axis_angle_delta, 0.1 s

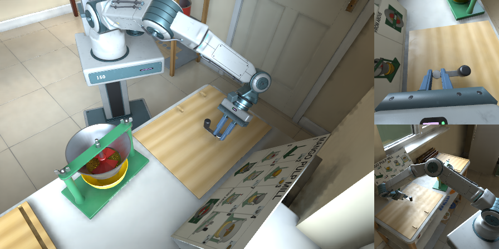R 620 266 62, 22 -57 -79, -94 -35 -1, 21. Base. Camera 1032 -101 724, -57 32 -76, 39 92 9

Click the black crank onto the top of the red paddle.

position: 0.0 -3.0 2.8; rotation: 0.00 0.00 1.00 9.0; gripper: 0.0
base: 0.0 0.0 0.0
